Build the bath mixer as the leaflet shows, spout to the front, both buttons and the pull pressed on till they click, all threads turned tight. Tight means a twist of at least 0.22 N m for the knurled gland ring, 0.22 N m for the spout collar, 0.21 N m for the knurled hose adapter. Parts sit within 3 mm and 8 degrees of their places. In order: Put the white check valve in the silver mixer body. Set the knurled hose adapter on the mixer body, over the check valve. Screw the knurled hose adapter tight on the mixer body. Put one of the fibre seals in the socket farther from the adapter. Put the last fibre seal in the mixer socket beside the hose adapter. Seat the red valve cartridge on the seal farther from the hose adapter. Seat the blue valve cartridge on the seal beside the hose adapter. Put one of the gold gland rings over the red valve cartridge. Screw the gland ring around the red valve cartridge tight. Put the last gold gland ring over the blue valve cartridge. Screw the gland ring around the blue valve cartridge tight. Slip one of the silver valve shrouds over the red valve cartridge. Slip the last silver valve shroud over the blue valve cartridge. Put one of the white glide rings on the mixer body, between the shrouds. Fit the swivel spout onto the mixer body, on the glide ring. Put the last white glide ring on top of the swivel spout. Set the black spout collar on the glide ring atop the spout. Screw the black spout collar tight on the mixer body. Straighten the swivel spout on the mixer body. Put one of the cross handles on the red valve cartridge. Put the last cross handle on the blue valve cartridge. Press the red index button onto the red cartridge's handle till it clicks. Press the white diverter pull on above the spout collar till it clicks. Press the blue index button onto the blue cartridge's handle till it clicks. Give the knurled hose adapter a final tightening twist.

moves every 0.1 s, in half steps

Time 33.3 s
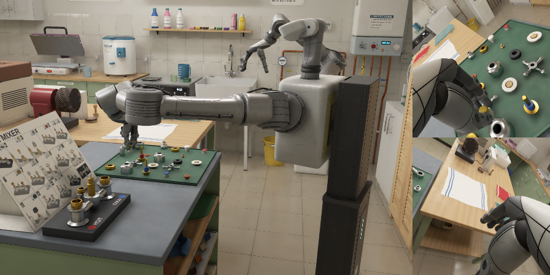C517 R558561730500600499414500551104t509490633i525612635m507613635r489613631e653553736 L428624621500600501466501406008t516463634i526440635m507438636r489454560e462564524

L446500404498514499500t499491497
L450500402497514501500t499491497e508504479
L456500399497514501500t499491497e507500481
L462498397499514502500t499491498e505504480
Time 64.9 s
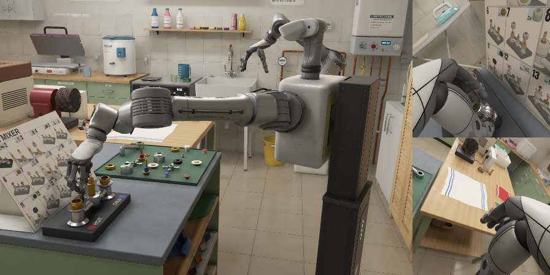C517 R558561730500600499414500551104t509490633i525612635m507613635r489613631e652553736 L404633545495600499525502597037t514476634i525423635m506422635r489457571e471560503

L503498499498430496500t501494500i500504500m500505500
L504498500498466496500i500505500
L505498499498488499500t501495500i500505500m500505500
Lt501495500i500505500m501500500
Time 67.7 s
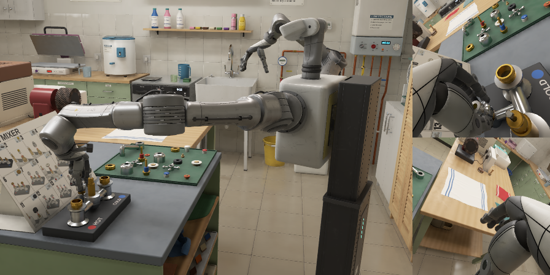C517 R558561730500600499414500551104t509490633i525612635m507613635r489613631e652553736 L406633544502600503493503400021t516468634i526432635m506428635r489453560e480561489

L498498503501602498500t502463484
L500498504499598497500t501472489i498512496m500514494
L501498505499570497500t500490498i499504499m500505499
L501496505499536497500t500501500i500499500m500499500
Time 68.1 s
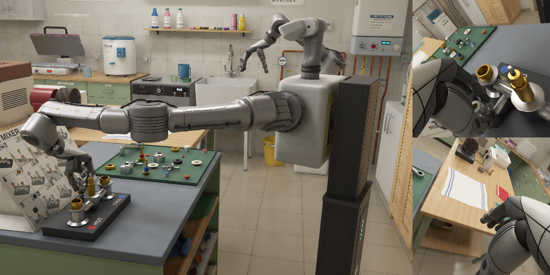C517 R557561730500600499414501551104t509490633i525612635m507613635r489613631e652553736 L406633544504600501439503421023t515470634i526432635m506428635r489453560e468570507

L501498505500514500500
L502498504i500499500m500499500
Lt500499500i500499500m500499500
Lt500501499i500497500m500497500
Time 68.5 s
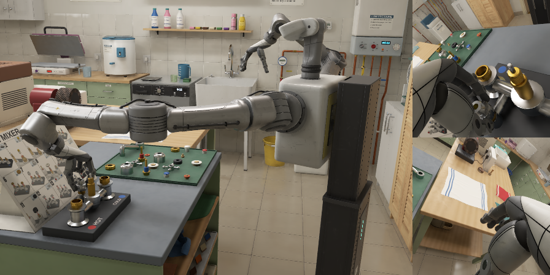C517 R558561730500600499414500551104t509490633i525612635m507613635r489613631e652553736 L406633544504600501436503423028t515472634i526430635m506427635r489453560e467570509

Lt499505499i499493500m500494500r500502503
Lt499505499i499493500m500496500r500503507
Lt499504500i500496500m501499500r500503507
L504498500500484500500t500501501r500501506e503490490
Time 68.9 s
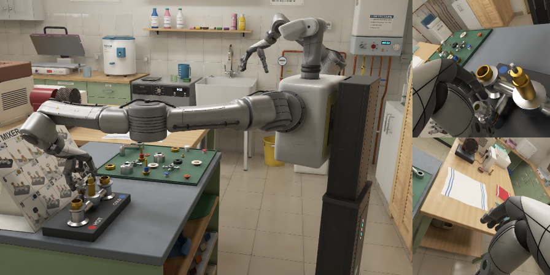C517 R558561730500600499414501551104t509490633i525612635m507613635r489613631e652553736 L406633545504600501437503423038t514477634i526423635m507422635r489456567e467570509

L503498499500444500500t500499501r500500504
L504498498500410500500r500500503
L505496496502396501500
L505496499502394501500e567450412
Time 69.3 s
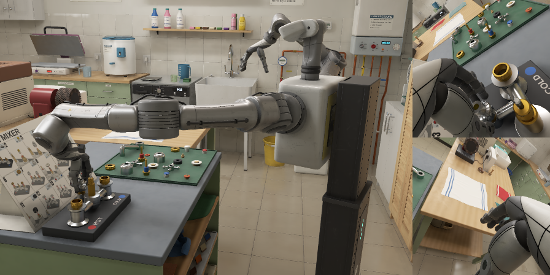C517 R558561730500600499414500551104t509490633i525612635m507613635r489613631e653553736 L406633545504600502496502400037t514476634i526423635m507423635r489456571e477564493

L503496502502396501500
L502498501502402501500
L502498501503418502500
L502496501502432504500
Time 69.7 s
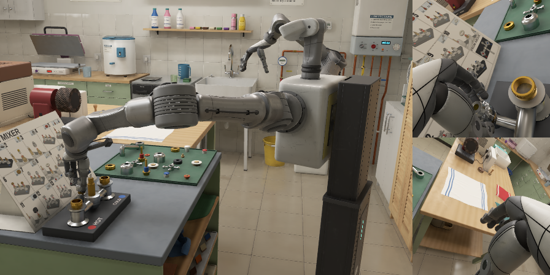C517 R558561730500600499414501551104t509490633i525612635m507613635r489613631e652553736 L405633545502600503558502419037t514476634i526423635m507423635r489456571e488554481

L503498502501438503500
L503498502502440501500
L503498502502440501500
L503498502501440503500
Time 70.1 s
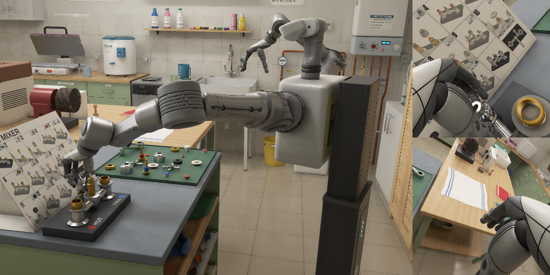C517 R558561730500600499414501551104t509490633i525612635m507613635r489613631e652553736 L406633546500600504588502452037t514476634i526423635m507423635r489456571e492552478

L503498502501432503500e494530499
L499498502501414503500
L498500499501400503500
L497498501501394503500
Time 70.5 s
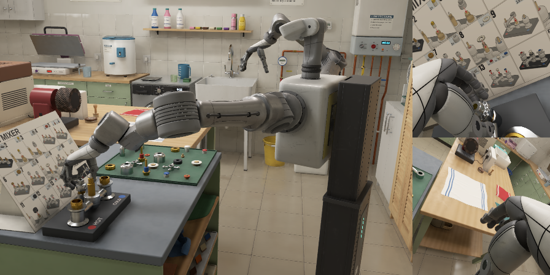C517 R558561730500600499414500551104t509490633i525612635m507613635r489613631e652553736 L405633546497600503600503505037t514476634i526423635m507423635r489456571e489559479

L499496502499408502500t501497500i499501500m500503500
L502498501498442499500t501495500i499504500m500505500
L503498499498474499500t501495500m500505500e480508521
Lt501495500i500504500m500505500
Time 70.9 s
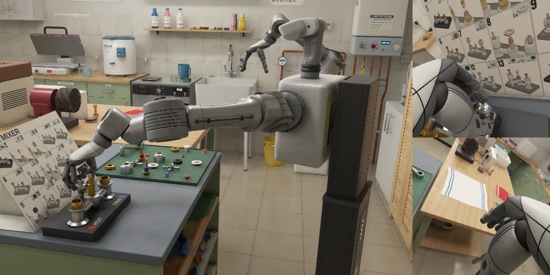C517 R557561730500600499414501551104t509490633i525612635m507613635r489613631e652553736 L405633546495600502587503549029t515472634i525426635m507427635r489456571e482564486

Lt500499500i500503501m499500500
Lt500501500i500503501
Li500505500m500500499
L501498498500516500500i500507500
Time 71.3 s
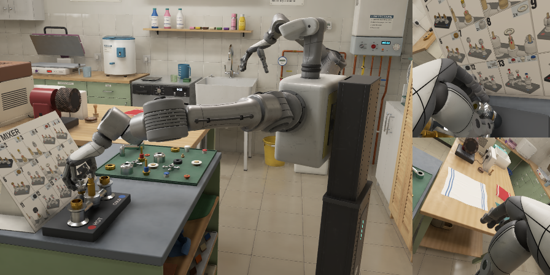C517 R558561730500600499414500551104t509490633i525612635m507613635r489613631e652553736 L405633546496600501587503549028t515472634i525431636m507426635r489456571e481564486

L503498499500554500500t500496499i500503499m500502499
L504498500500588500500t502482495i499508497m500508497r500500498
L505498496500602500500t503469490i498513495m499514495r500500497
L503496495502600501500t504462484i497518493m499518493r500500497
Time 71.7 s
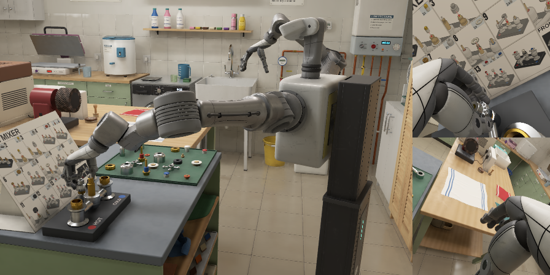C517 R558561730500600499414500551104t509490633i525612635m507613635r489613631e652553736 L406633546498600503599502487021t515468634i525434635m506428635r489456569e489559479

L500496496503586499500t504464484r500500497
L500496496503576499500t504463484i497517493m500519492r500500497
L499496495502570501500t504463484r500500497
L497496493501568503500t504464484r500499497
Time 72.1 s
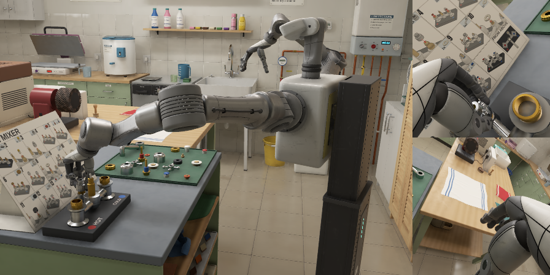C517 R558561730500600499414500551104t509490633i525612635m507613635r489613631e652553736 L406633546500600504578502437020t515468634i525435635m506428634r489456565e492554477

L496496495501566503500t504463484r500499497
L496496495500568500500t504463484r500499497
L495496497500576500500t503463484
L495496497503586499500t503463484r500499498
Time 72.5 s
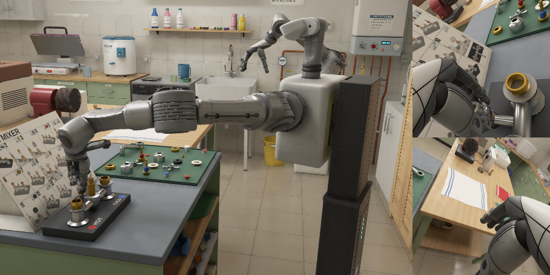C517 R558561730500600499414500551104t509490633i525612635m507613635r489613631e652553736 L407633545502600503534502406020t515468634i525435635m507428634r489455561e487557481

L494496499503596499500t503463484
L494496499502602501500t503463484r499499499e431556580
L495496501502604501500t504462483m499518493
L493496503500604500500t504463483r500499500
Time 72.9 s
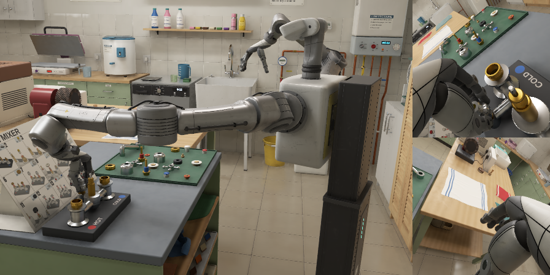C517 R558561730500600499414500551104t509490633i525612635m507613635r489613631e652553736 L406633544504600502462503408020t516468634i525434635m506428635r489454560e474569495

L495496504500604500500t504463483e426530633
L496496507498600499500t503470488i498514495m500515494
L498496508498574499500t501488497i499506498m500506498
L499496509498540499500t500501500i499500500m500501500r499501500
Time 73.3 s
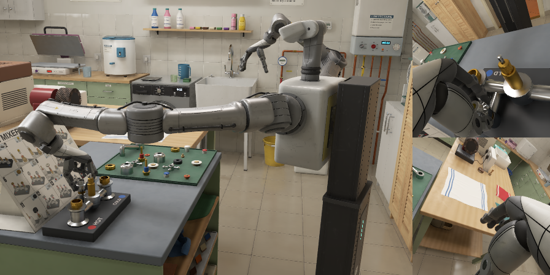C517 R557561730500600499414500551104t509490633i525612635m507613635r489613631e652553735 L406633543504600499416503446022t515468634i526433635m506427635r489453560e464573517

L502496508500516500500t500501500i499500500m500500499
Li499500500m500499500
L501496505500502500500t500499500i500500499
Lt500500499i500498499m500497500
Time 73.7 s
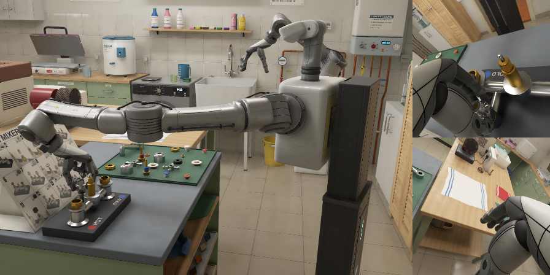C517 R558561730500600499414500551104t509490633i525612635m507613635r489613631e653553735 L405633544505600499413503450027t515472634i525430635m506426635r488454560e463574520

Lt499505499i500493499m500494500r501501502
Lt499506499i500492500r501501506
Lt499505500i500493500m501497500r501502507
L504498500500484500500t500501501i500498501m501500501r500501506
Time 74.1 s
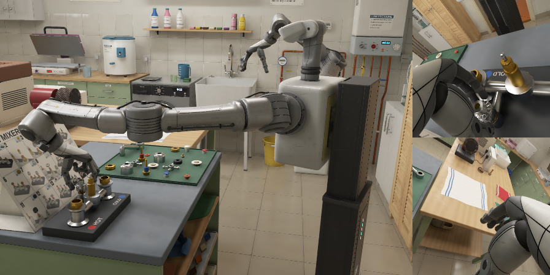C517 R558561730500600499414500551104t509490633i525612635m507613635r489613631e653553736 L405633545504600499414503449040t514478634i525422635m506421635r489456567e463574521

L504500500500446500500t500499501m501502501r500501505
L504500498502412501500m500502500
L505496496502398501500r500500502e553478385
L504494498502396501500
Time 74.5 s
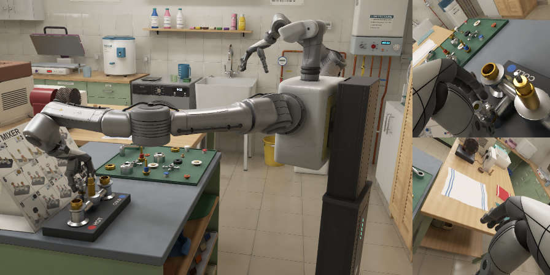C517 R558561730500600499414501551104t509490633i525612635m507613635r489613631e653553736 L406634545505600500452502412037t514476634i525423636m507423635r489457571e470571503

L503496499502396501500
L503498502503396502500e569450413
L502498501503396502500
L503496499502402504500
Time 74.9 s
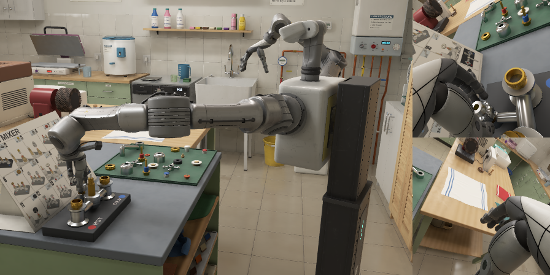C517 R558561730500600499414501551104t509490633i525612635m507613635r489613631e653553735 L405634545503600502535501406037t514476634i525423636m507423635r489456571e484561484

L503496499502416504500
L503496502503430502500
L503498502503436502500
L503498502501436503500
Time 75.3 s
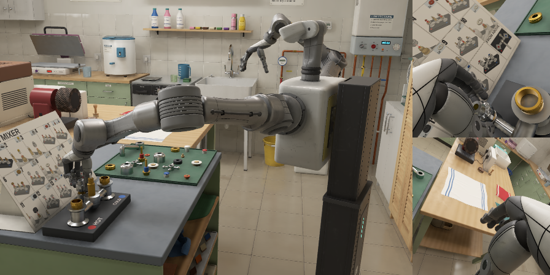C517 R558561730500600499414501551104t509490633i525612635m507613635r489613631e653553735 L405633545501600504574502432037t514476634i525423636m507423635r489456571e491555478

L502498504501434503500
L501498503501430503500
L501498503501418503500
L500498500502406501500
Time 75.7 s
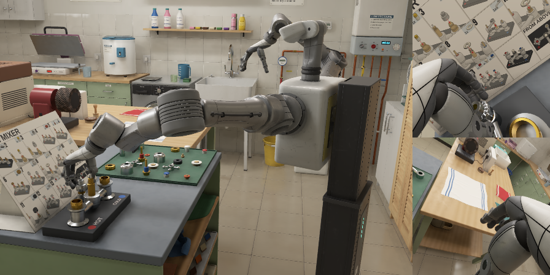C517 R558561730500600499414500551104t509490633i525612635m507613635r489613631e653553735 L406633546498600503598502480037t514476634i525423636m507423635r489456571e491557477

L498498499502400501500
L499498502499398502500
L499498502497396501500
L500500500498402499500t500498500i500502500m500502500
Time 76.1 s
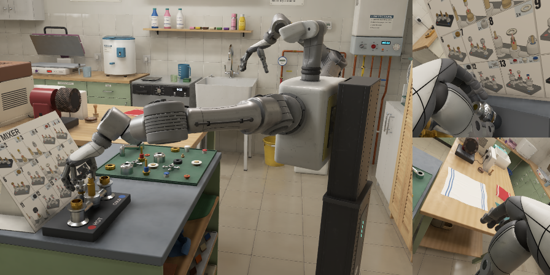C517 R558561730500600499414500551104t509490633i525612635m507613635r489613631e653553735 L405633546495600502585503552037t514476634i525423636m507423635r489456571e481565486

L503498499498434499500t501495500i500506500m500505500
L503498499497468498500t501495500m500505500
L504498498498488499500t501495500i500506500m500505500
Lt500498500i500506500m500501500
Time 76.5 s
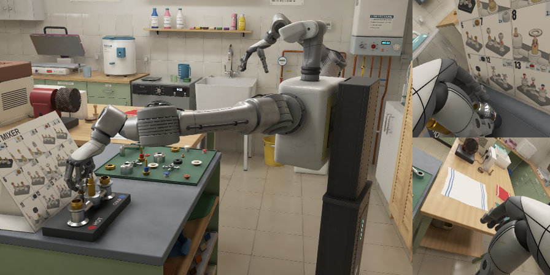C517 R558561730500600499414500551104t509490633i525612635m507613635r489613631e653553735 L405633546495600500564503577027t515471634i525430636m507427636r489456571e476569493

Lt500501500i500506500
Lt501493499i500504499m500504499
L502500501498508499500t502478493i499510496m500512495r500500498
L503500499500542500500t504465486i497516493m499518492r500500497
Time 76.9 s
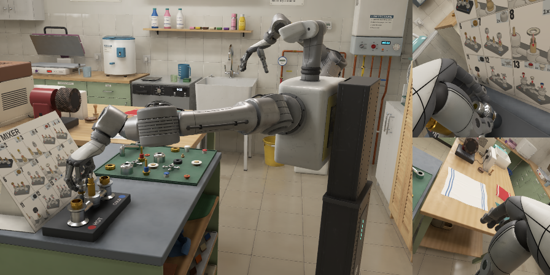C517 R558561730500600499414501551104t509490633i525612635m507613635r489613631e653553735 L405633546495600499566504575024t515470634i526432636m507427635r489456571e476569493

L503498499501580498500t504465485i497517493m499518492r500500497
L504496498500600500500t504466486i497516494r500500497
L504498498502604501500t504464484i497517494m500519492r500500497e559454442
L502498497502604501500t504464484r500500497
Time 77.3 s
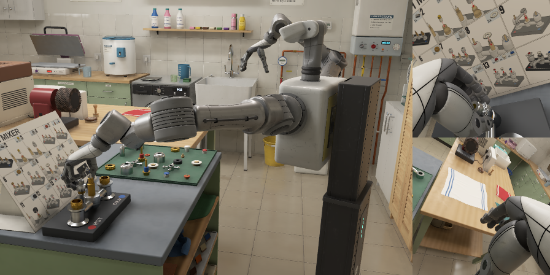C517 R558561730500600499414500551104t509490633i525612635m507613635r489613631e653553735 L405634546497600502598503519021t516468634i525433635m506428635r489456566e487562481

L502498497502602501500t504464484r500499497
L500498496503590499500t504464484r500499497
L499498497503578499500t504464484r500499497
L498498496502570501500t504464484
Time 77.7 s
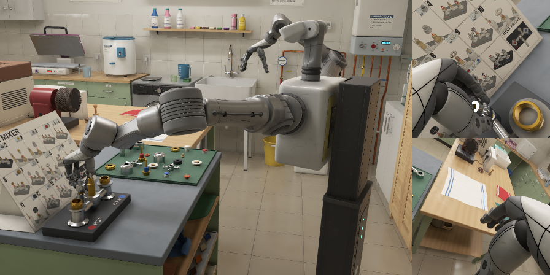C517 R558561730500600499414500551104t509490633i525612635m507613635r489613631e653553735 L406634546500600504585502448021t515468634i525433635m507428635r489455562e492556477

L498498496502566501500t504463484r500499498
L498498496502564501500t504463484
L497498498500566500500t504463484r500498499
L497498498500578500500t504463484e465552523
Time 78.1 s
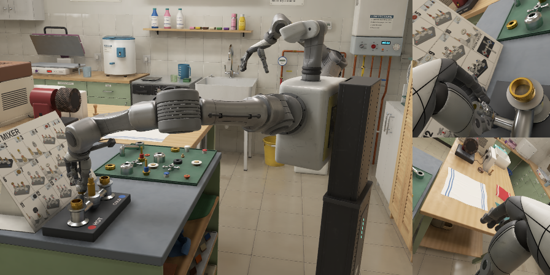C517 R558561730500600499414500551104t509490633i525612635m507613635r489613631e653553735 L406634545501600503550502414021t515469634i525434635m507429635r489453560e490557479

L497498498500594500500t504463484
L497498498503602499500t504463484
L495498501503604499500t503463484
L496498502501604498500t503463484
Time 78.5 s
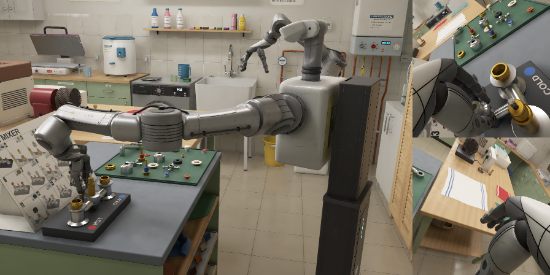C517 R558561730500600499414500551104t509490633i525612635m507613635r489613631e652553736 L406634544503600502479503402021t515468634i525433635m507428635r489453560e478571490

L496498502500602500500t503468488i498515495m499516494e423532619
L497496505500578500500t501486496i499506498m500507498
L499496506498544499500t500501500i499500500m500501500
L501496505498518499500i499499500m500500499
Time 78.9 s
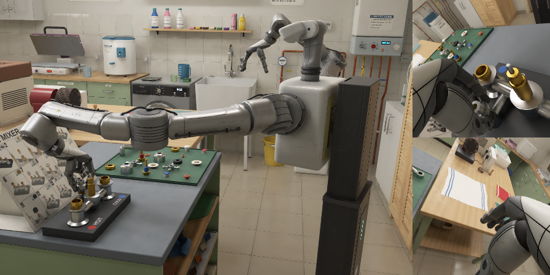C517 R558561730500600499414500551104t509490633i525612635m507613635r489613631e652553735 L406634544504600500437503423025t515471634i526432635m507428635r489453560e468575507

Lm500499500
L501498503t500499500i500500499m500499500
Lt500500499i500498499m500498500
Lt499504499i500493500m500494500r500501502
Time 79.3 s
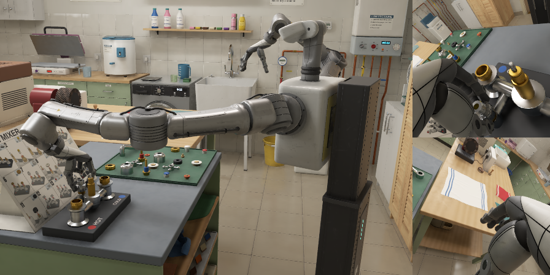C517 R558561730500600499414500551104t509490633i525612635m507613635r489613631e653553735 L406634545505600500436503423029t515473634i526430635m507426635r489453560e467575509

Lt499505499i499491500r500503506
Li500494500m500497500r500503507
L503496499500488500500t500501500i500498500r500502507
L503498499500450500500t500499501m500501500r500501505e525484447
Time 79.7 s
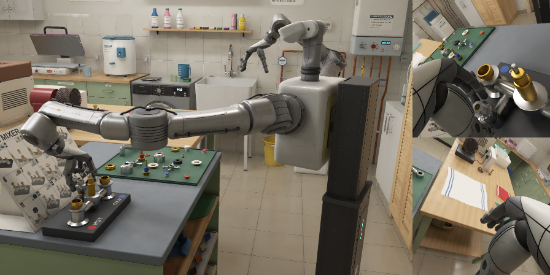C517 R558561730500600499414501551104t509490633i525612635m507613635r489613631e653553735 L405633545505600500442503418039t514477633i526422635m507422635r489456569e468575508

L504498498502416501500
L505496496502400501500r500500502
L505496499502398501500
L503498502502398501500
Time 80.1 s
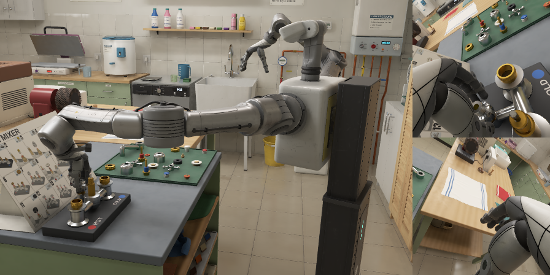C517 R558561730500600499414500551104t509490633i525612635m507613635r489613631e653553736 L406633545504600502501502400038t514476634i526423635m507422635r489457571e480568488

L501498503502400501500
L502498501502414504500
L503498502502426504500
L503498502501432503500
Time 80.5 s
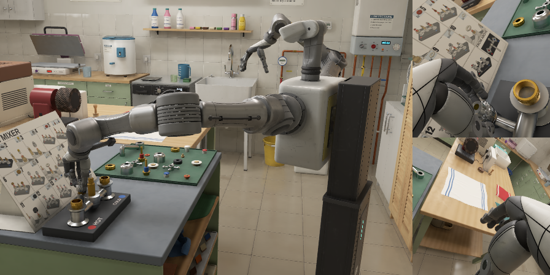C517 R558561730500600499414501551104t509490633i525612635m507613635r489613631e653553735 L405634545501600503566502425037t514476634i526423635m507422635r489457571e490558478

L503498502502434501500
L502498504503434502500
L502500504501432503500
L501500503501418503500
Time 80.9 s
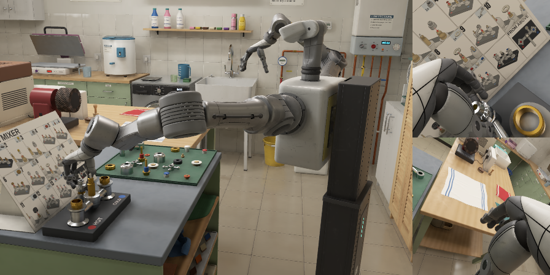C517 R558561730500600499414500551104t509490633i525612635m507613635r489613631e653553735 L406634546499600503594502467037t514476634i526423635m507422635r489457571e493558476

L500498500501404503500
L500498500499400502500
L499496502499406502500t500497500i500501500m500502500
L499498502500436500500t501495500i500504500m500505500
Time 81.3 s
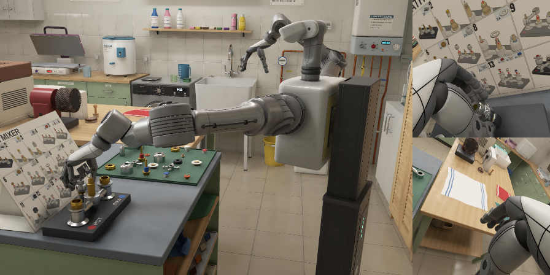C517 R558561730500600499414500551104t509490633i525612635m507613635r489613631e653553735 L405633546496600503594503535035t514475634i526423635m507424635r489457571e486566481

L502498501498470499500t501495500
L504498498498490499500t501495500i500504500m500505500
Lt500500499i500504500m500505500
Lt500501500m499500500
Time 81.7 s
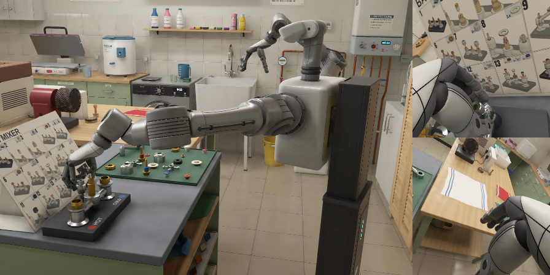C517 R558561730500600499414500551104t509490633i525612635m507613635r489613631e653553736 L405633546496600502591503542028t515472634i526428635m507427636r489457571e483568484

Li500504501
Li500504500m500500499
Li500505500
L503498499500508500500t500498500i500502500
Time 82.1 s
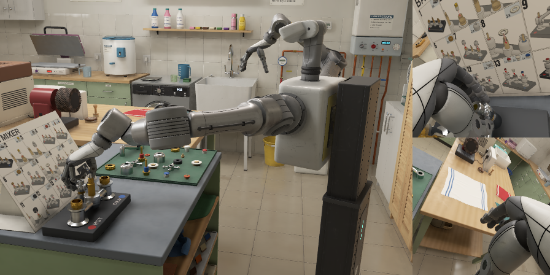C517 R558561730500600499414500551104t509490633i525612635m507613635r489613631e653553736 L405633546496600502591503542027t515473634i526432636m507427635r489457571e483568484

L503500499500542500500t501486497i499507498m500506498r500500498
L503500499500574500500t502480495i498509497m500509497r500500497
L504498498500588500500t502478493i498510496m499510496r500500497
L503498495502590501500t502475492i498511496m499512496r500500497
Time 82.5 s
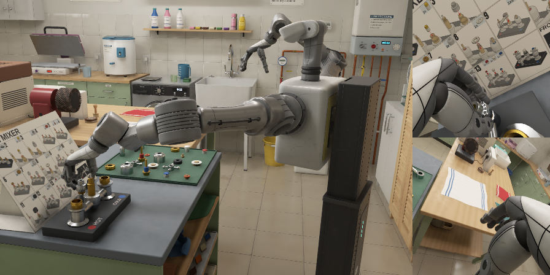C517 R558561730500600499414500551104t509490633i525612635m507613635r489613631e653553736 L405634546498600502600502498022t515469634i525434635m507428635r489457569e489563478

L503498495502588501500t502472490i498513495m499514495r500500497
L500496496502582501500t503467486i498515494m500516493r500500497
L499496495502574501500t504464484i497517493m500518492r500499497
L497496493502570501500t503464485i497516494r500499497
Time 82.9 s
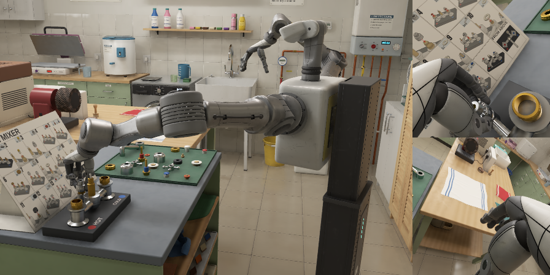C517 R558561730500600499414500551104t509490633i525612635m507613635r489613631e653553735 L406634546500600504577502437020t515468634i525435635m507429634r489456564e493558476

L496496495500570500500t503464485r500499497
L495496497500574500500t503464485r500499497
L495496497502578501500t503464484
L497496498503574499500t503464484r500499499
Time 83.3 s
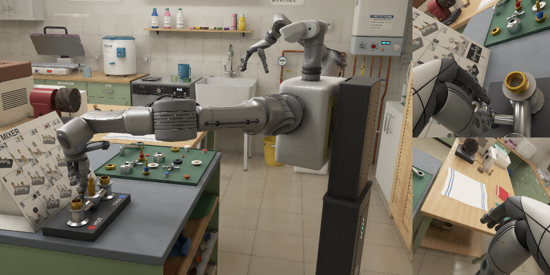C517 R558561730500600499414500551104t509490633i525612635m507613635r489613631e653553735 L407634545502600503533502406020t515468634i525435635m507429634r489455561e487562480

L496496500503564499500t503464484r500499499
L495496501502548501500t503464485
L496496502502534501500t503464485
L496496502500520500500t503464485
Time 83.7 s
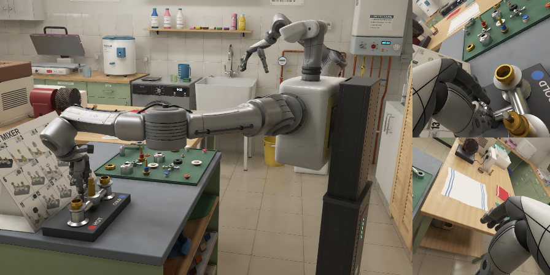C517 R558561730500600499414500551104t509490633i525612635m507613635r489613631e652553735 L407634545504600503502503400020t515469634i525435635m507429634r489454560e481569486

Lt502464485
Lt502464484
Lt502464484
L496496502502504501500t502464484
L496496502502530501500t502464484
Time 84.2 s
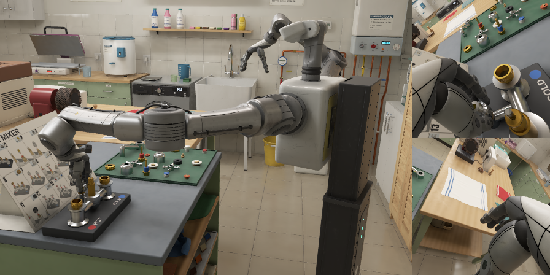C517 R558561730500600499414500551104t509490633i525612635m507613635r489613631e653553735 L407634545504600503500503400020t515468634i525435635m507429634r489454560e480570487

L495496504501558503500t502464485
L495496504500556500500t502464485
L496496507500538500500t502464485
L497496505500518500500t502465485
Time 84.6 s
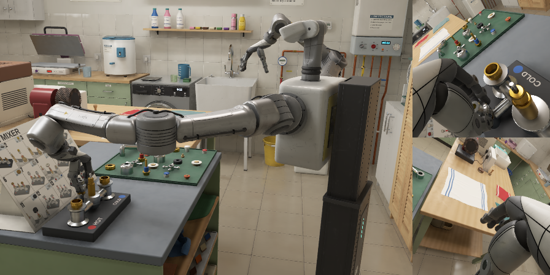C517 R558561730500600499414500551104t509490633i525612635m507613635r489613631e652553735 L406634544505600502465503406020t515468634i525435635m506429634r489454560e474574497

Lt502464485
Lt501465485
Lt501465485
Lt500471489i498513495m500514494
Lt500488497i499505498m500506498
Lt500501500i500499500m499500500
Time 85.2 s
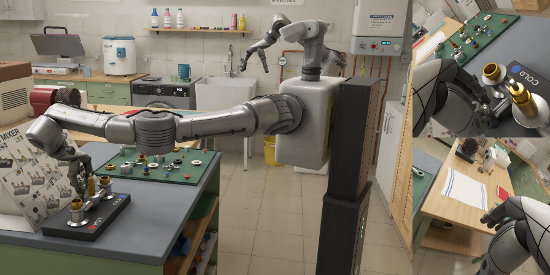C517 R558561730500600499414500551104t509490633i525612635m507613635r489613631e653553735 L406634544505600501463503407022t515469634i526434635m507428635r489454560e473575498

Lm500499500
L497496505
Lt500499500i499500500m500499500
L501496503t500500499i499498500m500497500
